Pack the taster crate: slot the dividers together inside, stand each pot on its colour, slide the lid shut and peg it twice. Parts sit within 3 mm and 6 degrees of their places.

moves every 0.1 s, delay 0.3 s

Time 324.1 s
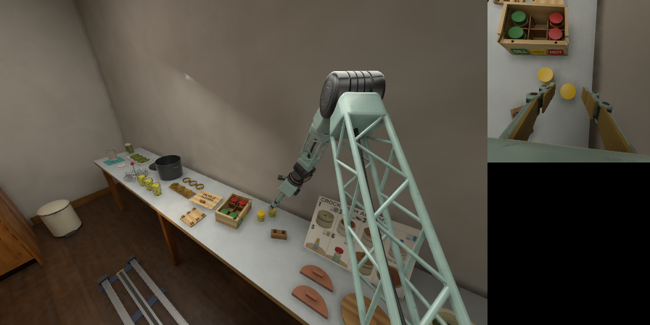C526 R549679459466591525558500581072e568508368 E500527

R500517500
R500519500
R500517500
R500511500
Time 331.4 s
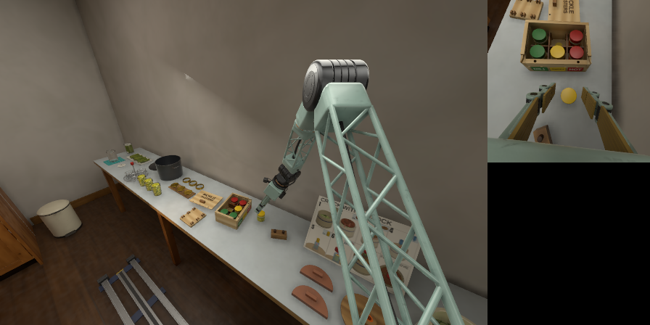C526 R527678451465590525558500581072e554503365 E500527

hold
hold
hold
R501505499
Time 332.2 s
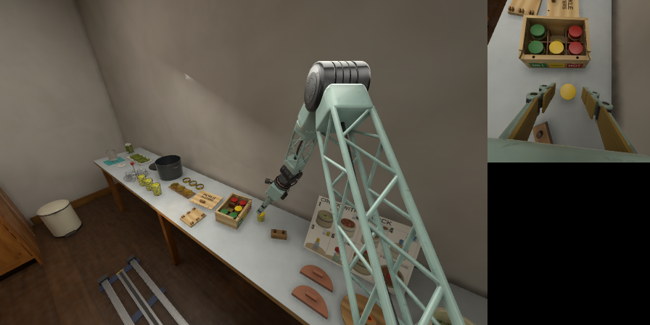C526 R529679450466591525558500581072e555503366 E500527

R500511500
R500504500
hold
hold
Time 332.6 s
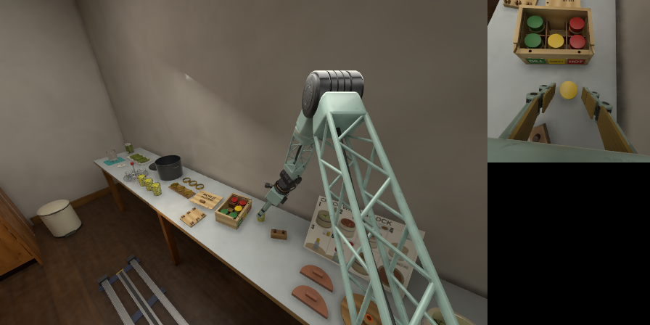C526 R529687450465591524558500581072e555508370 E500527

R500500500500500500467
hold
hold
hold
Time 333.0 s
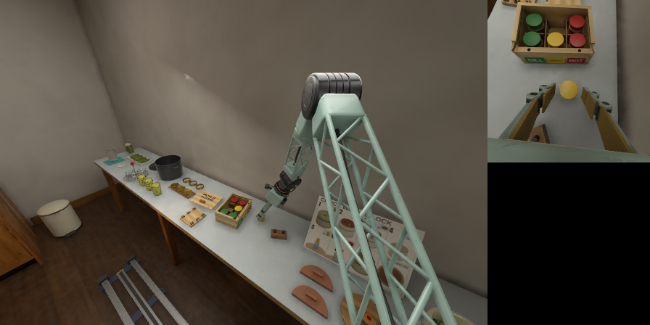C526 R529688450466591525558500581072e555509370 E500527

hold
hold
hold
hold
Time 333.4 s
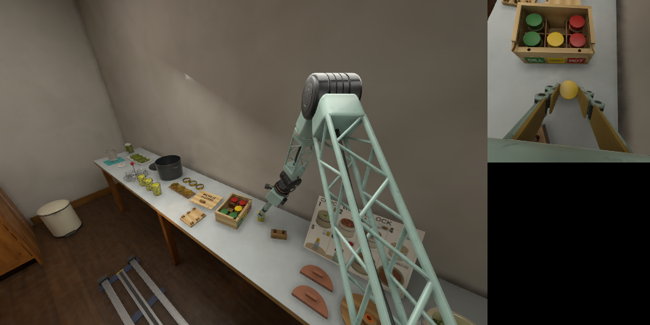C526 R529688450465591524558500581048e555509370 E500527

R500493500
R499485500
R495471501
R488462504500498499500
R474461508500497499500
R461466512500496500500
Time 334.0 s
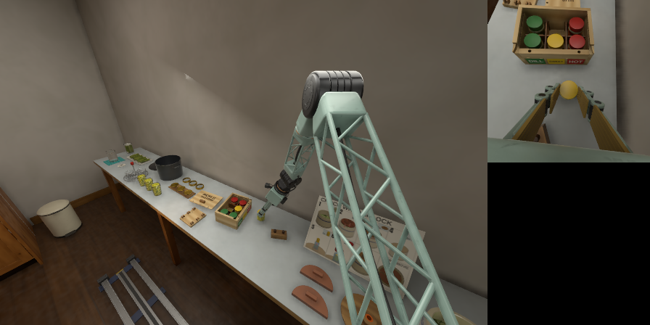C526 R529685450465591525558500581048e555507369 E500527

R452475516500496500500
R448481517500496501500
R446487517501496501500
R446492517501496502500
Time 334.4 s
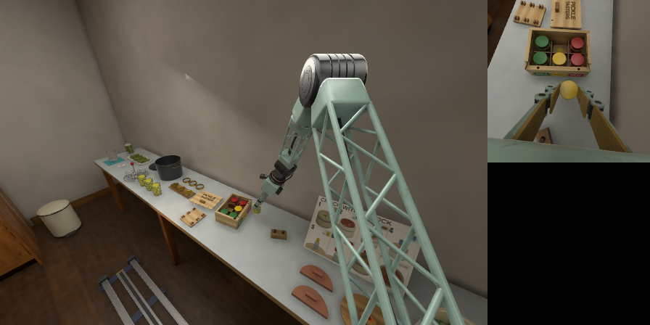C526 R519671453466591523556500583048e549499363 E500527

R447494516501496502500
R451496516501496502500
R458498514
R467498511502498502500
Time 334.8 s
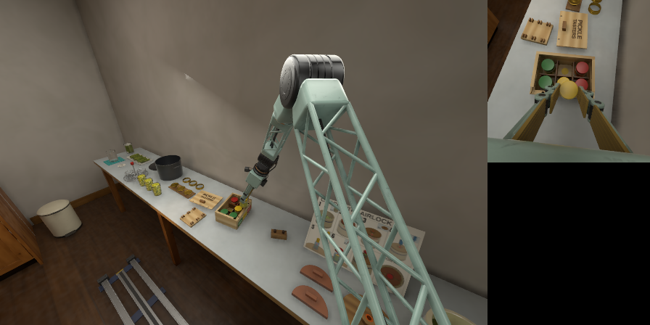C526 R498665460465591520551500586048e536501363 E500527

R478499508
R487500504
R495500502
hold
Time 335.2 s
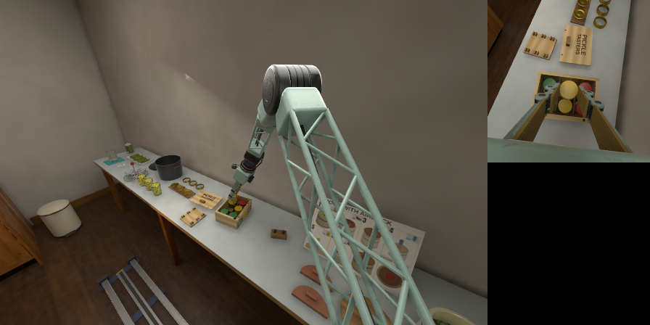C526 R480664466464591519547500588048e526505366 E500527

hold
hold
hold
hold
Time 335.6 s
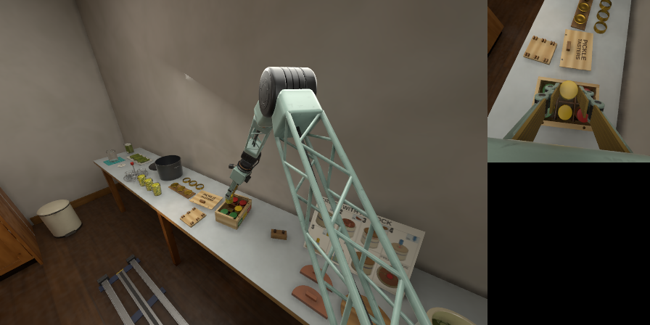C526 R477664467463591520546500589048e524506366 E500527

hold
R500506500
R500513500
R500525500
R500531500
R500533500
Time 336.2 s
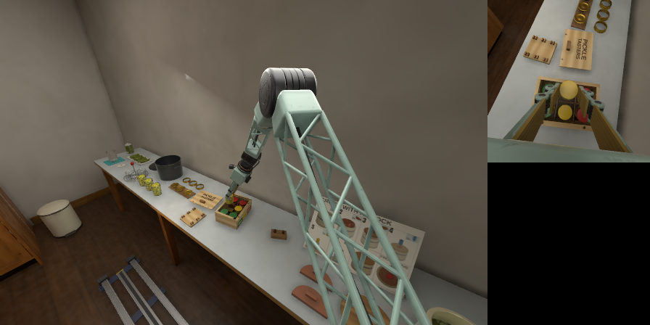C526 R477666467463591519546500589048e525507367 E500527

R500529500
R501522499
R501518500
R500513500
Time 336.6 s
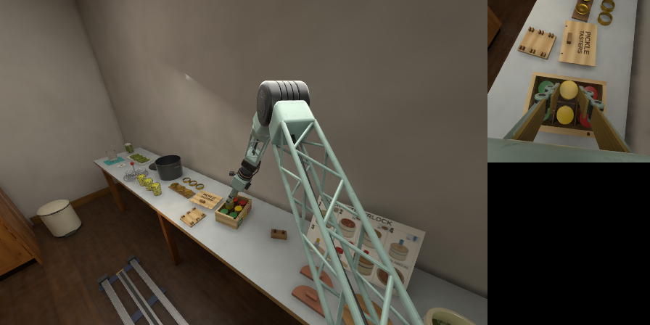C526 R477678467462591519546500589048e524514371 E500527

R500509500
R500505499
hold
hold
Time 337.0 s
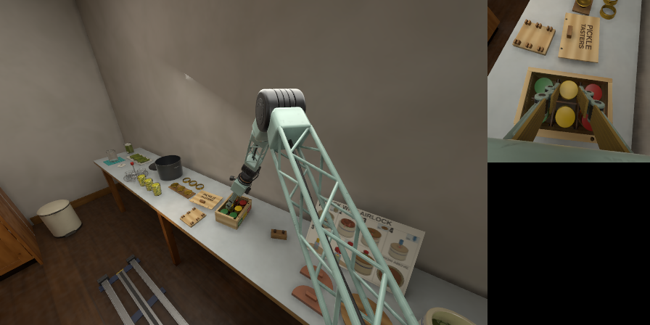C526 R477685467462591519546500589048e523519375 E500527

R500500500
R500500500500500499510
R500500500500500499503
R500499500500500500500
R500495500
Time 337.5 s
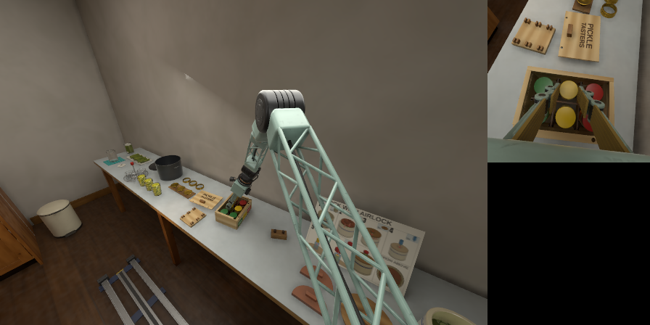C526 R477686467463591520546500589048e523519375 E500527

R500487500
R498478501500502500500
R495472502500504500500
R486476505500509500500
